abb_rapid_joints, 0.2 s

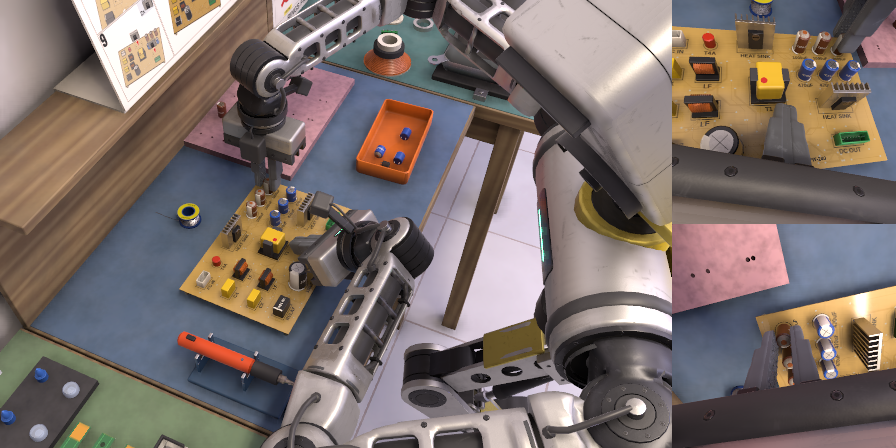R joints 105 43 -106 95 -79 83 -24, 472 -202 800, 0 0 -100, -96 28 0, 14. L joints 74 14 -91 122 24 -82 78, 401 -90 789, 67 -41 -62, -52 -86 0, 0. Torso joints 228. Base. Camera 292 486 1535, 7 -64 -76, -99 -14 3
T_ROB_R: MoveAbsJ [105.4,42.7,-106.4,95.3,-79.1,83.4,-23.7], vmax, fine, tool0;
T_ROB_R: g_MoveTo 14.4;
T_ROB_L: MoveAbsJ [73.9,13.8,-90.7,122.2,23.8,-82.4,78.4], vmax, fine, tool0;
T_ROB_L: g_MoveTo 0.0;
Set_torso [228.1];
Set_base [0.0,0.0,0.0];

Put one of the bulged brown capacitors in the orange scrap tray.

T_ROB_R: MoveAbsJ [106.8,42.7,-105.5,94.5,-77.8,85.3,-24.3], vmax, fine, tool0;
T_ROB_R: g_MoveTo 0.4;
T_ROB_L: MoveAbsJ [73.4,13.7,-91.3,121.2,24.9,-82.0,78.1], vmax, fine, tool0;
Set_base [-0.1,0.0,0.0];
